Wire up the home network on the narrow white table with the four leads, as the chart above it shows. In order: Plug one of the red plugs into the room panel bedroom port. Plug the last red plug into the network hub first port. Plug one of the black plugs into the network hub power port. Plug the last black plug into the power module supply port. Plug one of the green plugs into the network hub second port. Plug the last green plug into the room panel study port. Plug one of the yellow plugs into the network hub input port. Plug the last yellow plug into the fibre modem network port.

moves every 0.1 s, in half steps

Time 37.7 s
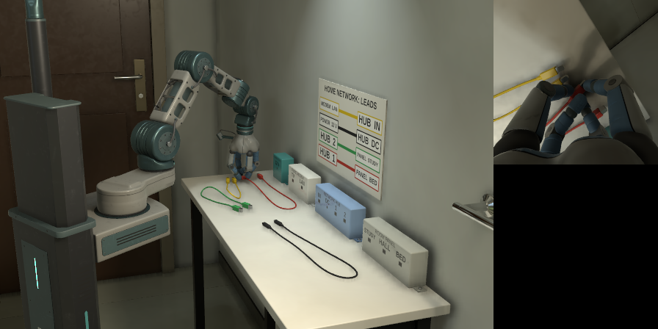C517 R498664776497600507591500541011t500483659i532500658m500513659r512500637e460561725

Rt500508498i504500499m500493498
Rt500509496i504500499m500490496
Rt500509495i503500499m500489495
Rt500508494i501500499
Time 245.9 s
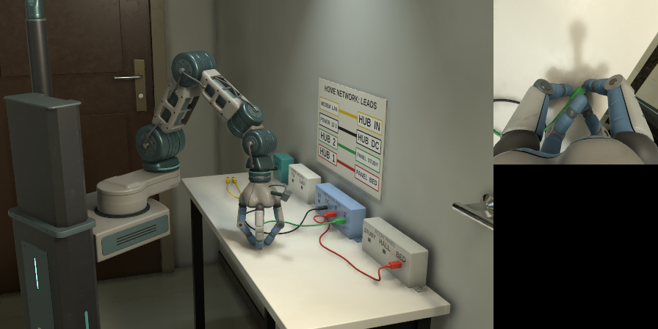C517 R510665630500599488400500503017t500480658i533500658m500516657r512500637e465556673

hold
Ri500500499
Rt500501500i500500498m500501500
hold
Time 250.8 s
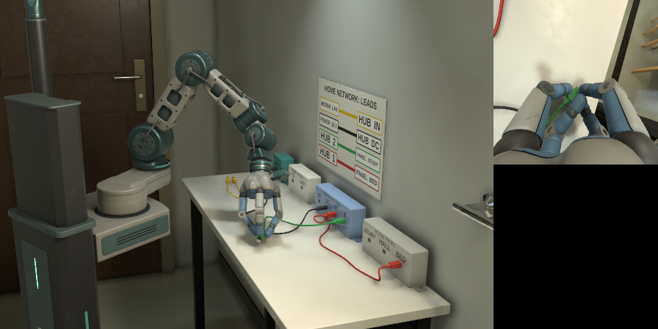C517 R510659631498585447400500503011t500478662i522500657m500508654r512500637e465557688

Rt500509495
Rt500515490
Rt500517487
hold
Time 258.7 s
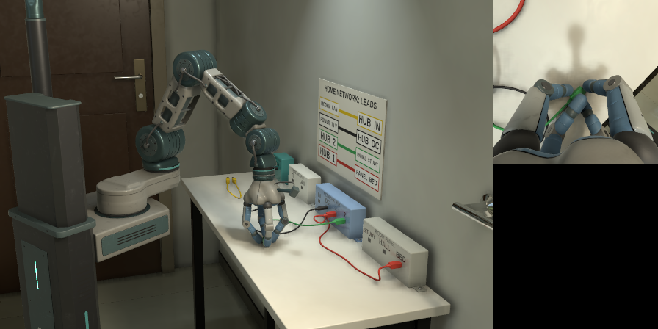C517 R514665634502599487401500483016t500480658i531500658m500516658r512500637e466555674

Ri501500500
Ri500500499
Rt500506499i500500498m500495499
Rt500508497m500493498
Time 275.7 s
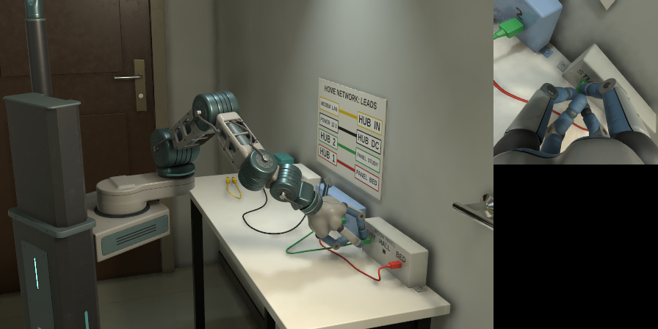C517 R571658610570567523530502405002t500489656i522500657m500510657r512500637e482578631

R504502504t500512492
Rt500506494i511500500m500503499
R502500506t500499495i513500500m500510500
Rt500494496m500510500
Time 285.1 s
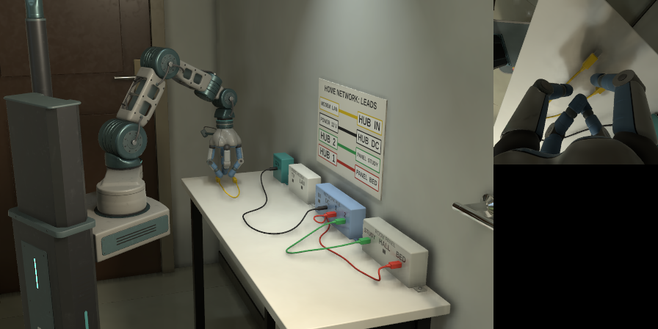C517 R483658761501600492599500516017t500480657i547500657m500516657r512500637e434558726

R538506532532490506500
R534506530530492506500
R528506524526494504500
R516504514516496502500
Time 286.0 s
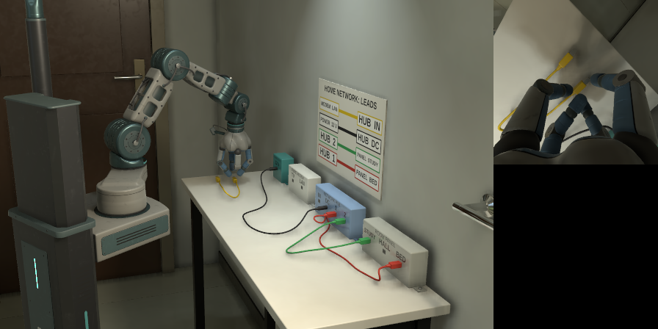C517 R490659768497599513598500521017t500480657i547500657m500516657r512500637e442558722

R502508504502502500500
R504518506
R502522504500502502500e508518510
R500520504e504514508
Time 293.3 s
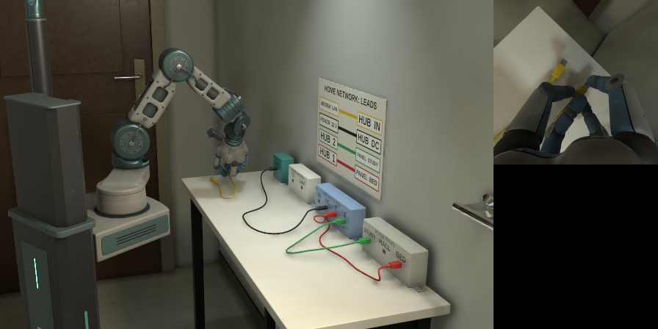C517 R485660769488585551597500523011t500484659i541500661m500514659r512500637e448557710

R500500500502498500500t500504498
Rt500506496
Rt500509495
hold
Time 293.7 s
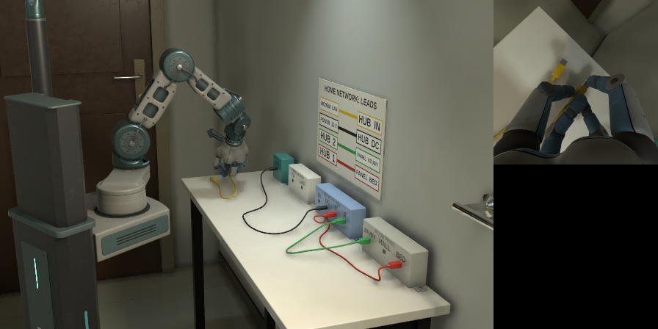C517 R485660769488584552597500523010t500484658i541500661m500514659r512500637e448558710

Rt500503499i483500496
Rt500504500i481500496
Rt500505500
Rt500507498i488500497
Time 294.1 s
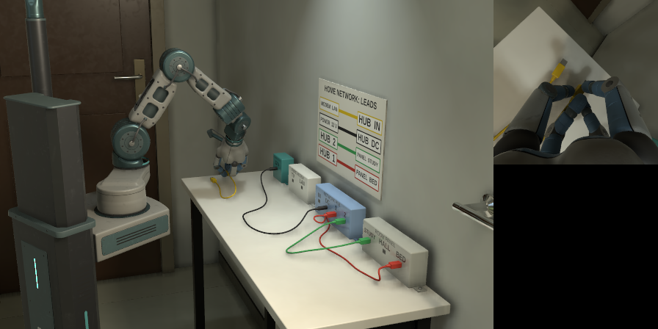C517 R485660769488585552597500523011t500484659i526500658m500514659r512500637e449558710

Rt500509496i494500499
Rt500510494i497500500
Rt500511492
hold
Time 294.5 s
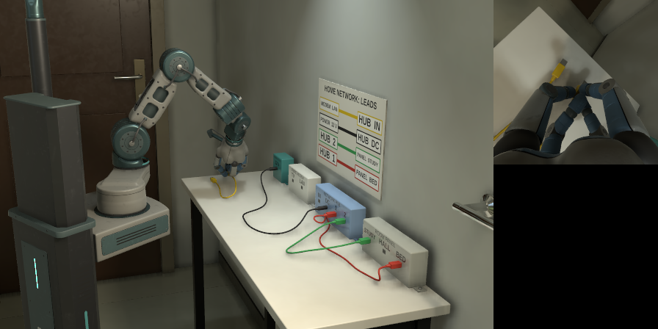C517 R485660769488585552597500523010t500487657i521500658m500516660r512500637e449558710

Rt500499500i502500500
Rt500497502m500490496
Rt500496503i503500499
Rt500500501
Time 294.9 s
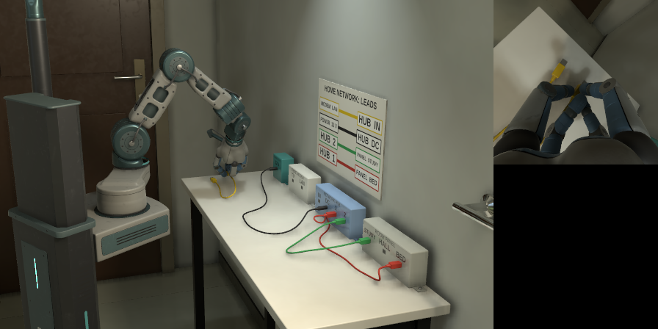C517 R485660769488585552597500523011t500483659i523500657m500513659r512500637e449558710

Rt500504500i500500499m500493497
Rt500509497i499500501m500493497
hold
R500500498500504500500
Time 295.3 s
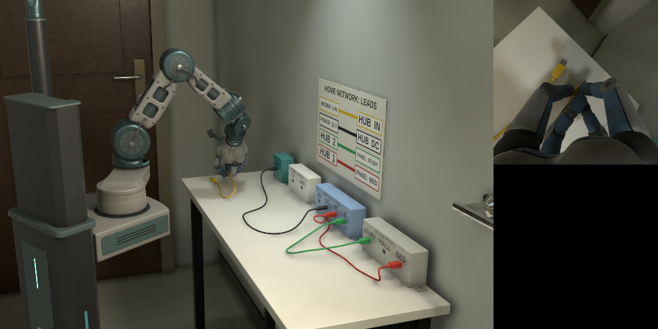C517 R485660769488585552597500523010t500484660i523500658m500513660r512500637e449558710

R502498496500508500500t500505495i499500500
R506496492502512500500t500507493
R508494486504520500500t500508492
R510492480504528502500t500510493
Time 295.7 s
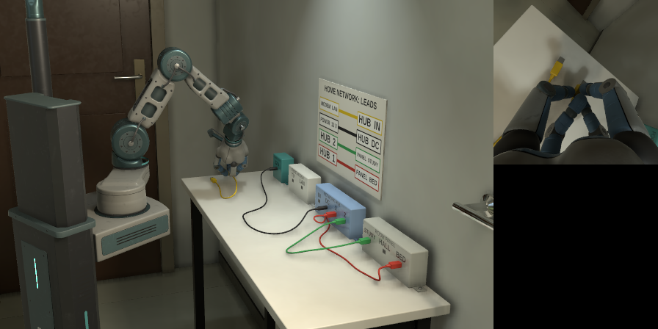C517 R486659767493584554599500514010t500485656i522500658m500514660r512500637e446556709

R512490478504532500500t500510496
R514490478506534500500t500510499
R514488478506534500500
R514488478506534500500
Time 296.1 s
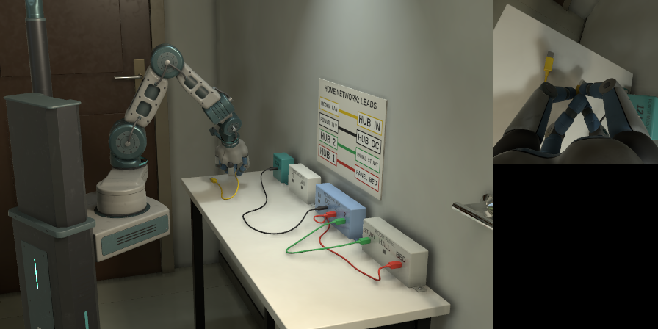C517 R489657763506581558599500489010t500488657i522500658m500517661r512500637e441553706

R514490478506536498500t500497501
R516490478504536498500t500495501m500489495
R514490478504534498500t500493501m500490496
R516492474506534498500t500498499
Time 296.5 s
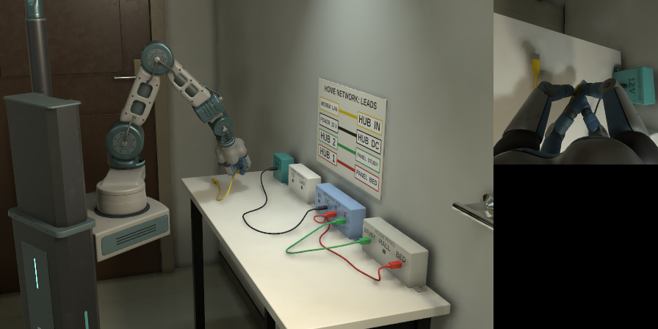C517 R493654758523579557593500463012t500482659i522500658m500513659r512500637e434551704

R516494470506534496500t500503497m500494497
R520496466504534496500t500509496m500494497
R522496462504534498500
R524498458504534496500
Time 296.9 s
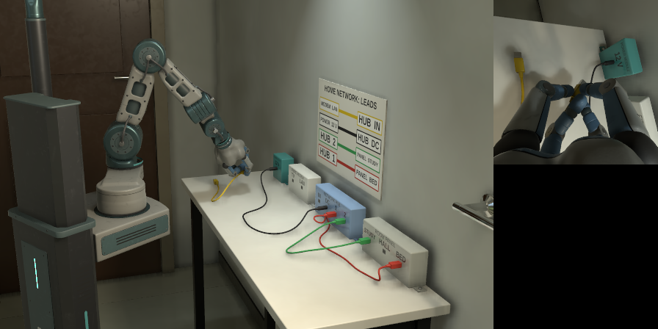C517 R498653750538576552580500440010t500483657i522500658m500513659r512500637e429550702

R524500456504534496500t500506500e480502494
R524502458504534496500t500508500m500492496e482504496
R524500458502534496500t500510499e482504498
R526500456502534496500t500512497m500491496e488502500
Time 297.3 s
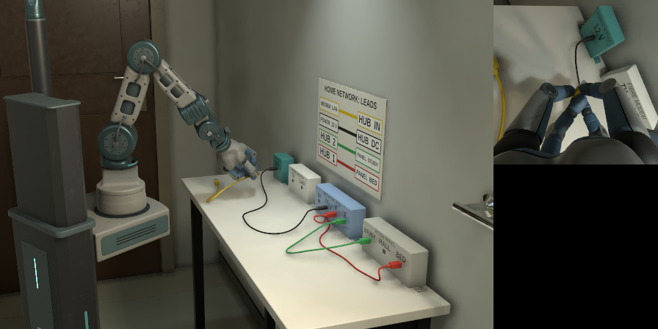C517 R504653741553573543563500422010t500485660i522500658m500515660r512500637e426550701

R525500452502532496500t500512494e496500500
R527502446502526496500t500511492m500490496e502502494
R527502442502520496500e510498490
R525502436500516498500
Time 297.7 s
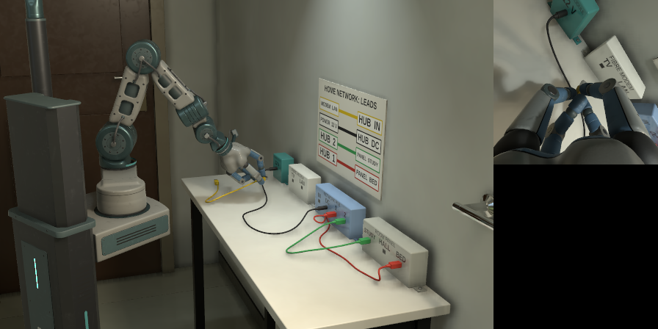C517 R509653729562571533546501411009t500490657i522500658m500518662r512500637e426550700

R527502432500512498500
R525500432500510498500
R525500430500510498500
R525502432500510498500
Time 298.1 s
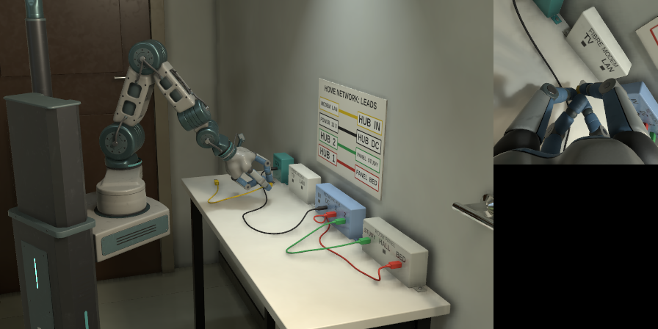C517 R515654714566570527538500408009t500490656i522500658m500519662r512500637e430550696

R525502430500510498500
R527502430500510500500
R531502432500508500500
R535504436
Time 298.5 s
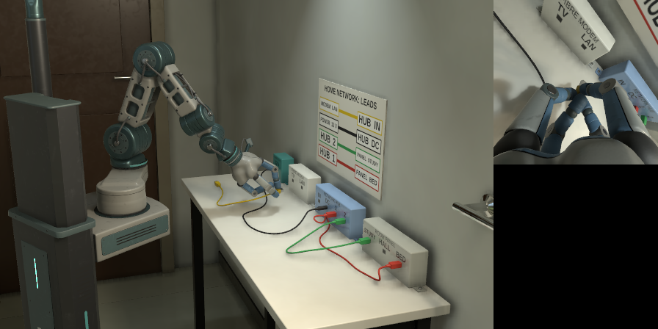C517 R521654699568570523532500405009t500490656i522500658m500519662r512500637e436551691

R537504438500502498500
R541504444
R545504450
R550506463
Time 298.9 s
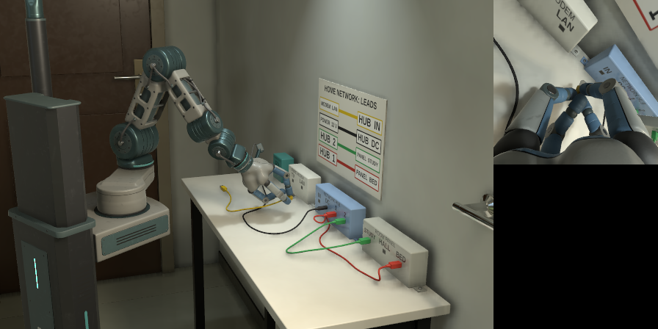C517 R530655687569569522531500405009t500490656i522500658m500519662r512500637e444554684

R552508477e536520484
R550508491
R542506498
R532506502
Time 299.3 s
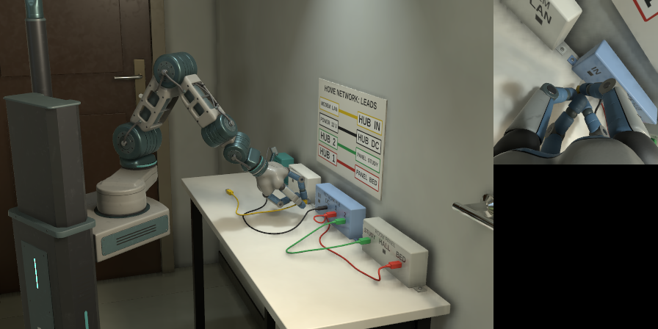C517 R539657684569569522531500405009t500490656i522500658m500519662r512500637e452558681

R518504504
R508502504
hold
hold
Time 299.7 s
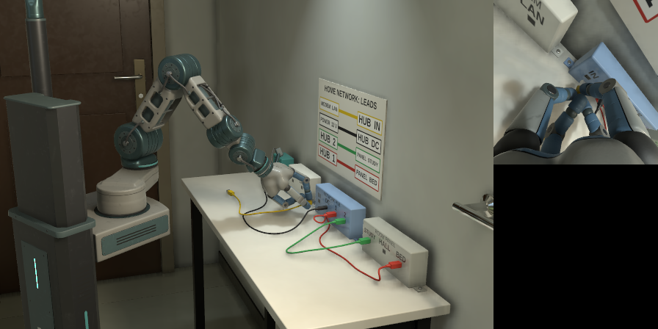C517 R543657684569569522531500405009t500490656i522500658m500519662r512500637e454559682

hold
R500500502496504496500
R500500504490508490500
R500502510482512484500
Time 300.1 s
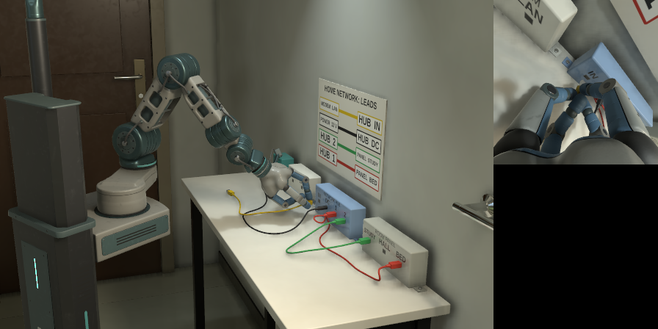C517 R543658684573567516527493404009t500490656i522500658m500519662r512500637e453559683

R500502510478516480500
R500502510480514482500
R500500508484510486500
R500500504490506492500
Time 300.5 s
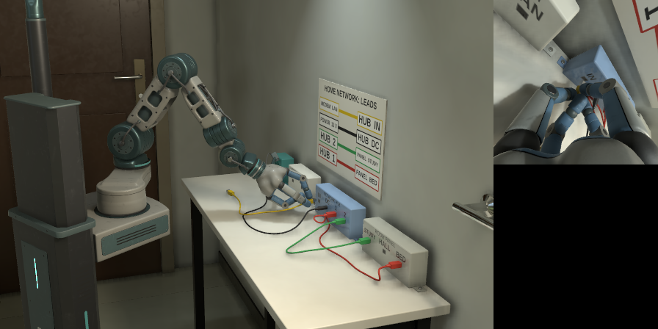C517 R544658686581558501517478404009t500490656i522500658m500519662r512500637e452559690

hold
hold
hold
R504500502
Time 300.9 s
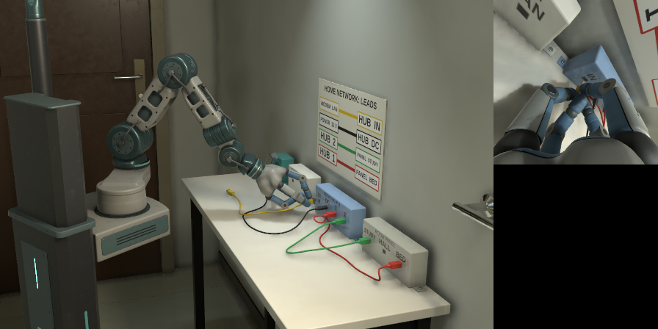C517 R543658686581558500516477404009t500490656i522500658m500519662r512500637e452559691

R506498502500498498500
R508498502
R508500502
R508500502
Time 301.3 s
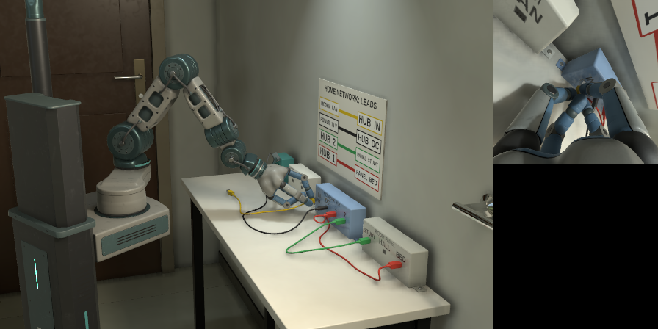C517 R545658687582557501517477404009t500490656i522500658m500519662r512500637e453560691

R508500502
R506500500
R504502500
R506504500
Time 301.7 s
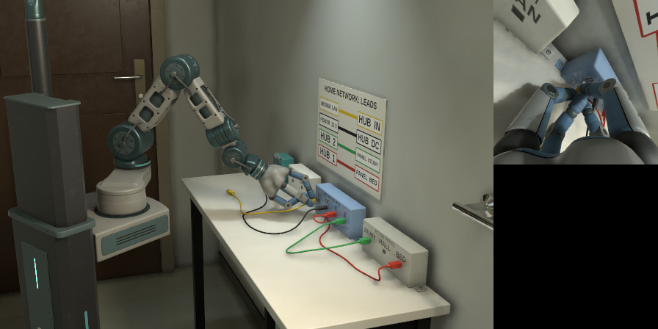C517 R546658687582557501517477404009t500490656i522500658m500519662r512500637e453560691

R506504500
R506504500t500492503m500488495
R504502500t500488504m500489495
R504498500t500486505m500490496
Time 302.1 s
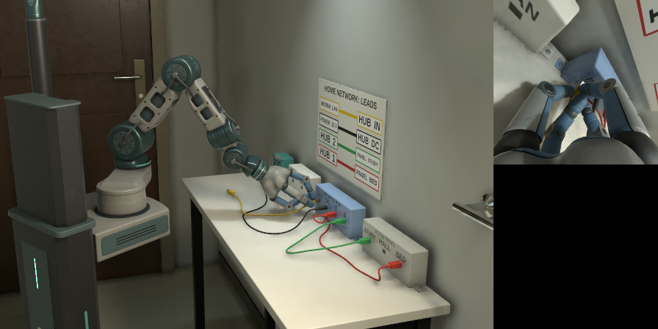C517 R547659687582557501517477404013t500481659i522500658m500513659r512500637e454561691

R502498500m500494497
R500498504t500502500m500495498
R500498506502500500500t500509498
R502498504t500512496
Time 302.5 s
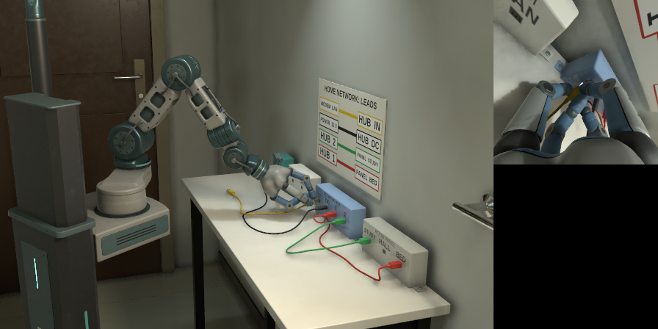C517 R547658687582557501517478404011t500479661i522500658m500510658r512500637e454561691

Rt500517492
R504498500t500521489m500494497
R504496500t500522487
Rt500520488
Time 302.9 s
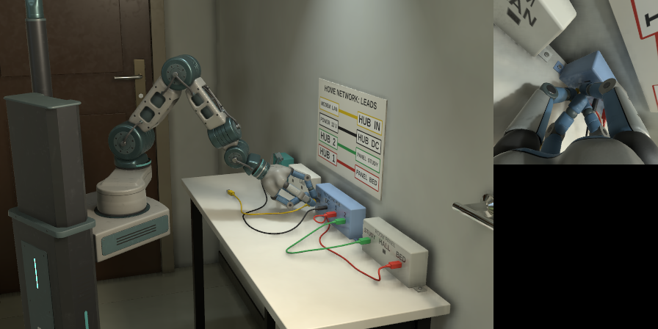C517 R547658687582557501517478404009t500491655i522500658m500520662r512500637e454561691

Rt500515491
Rt500507496
hold
hold
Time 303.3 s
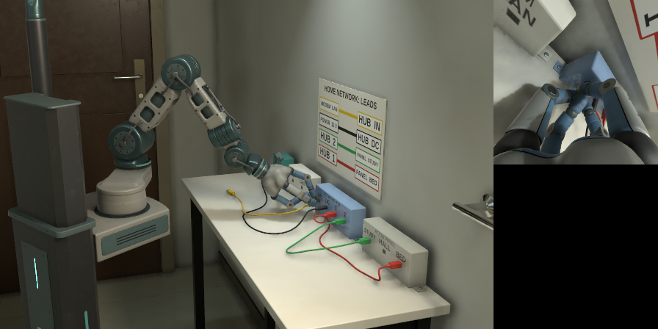C517 R547658687582557501517478404009t500494653i522500658m500522663r512500637e454560691

hold
R498500500498500500500
R496500500498502502500
R498500504494508508500
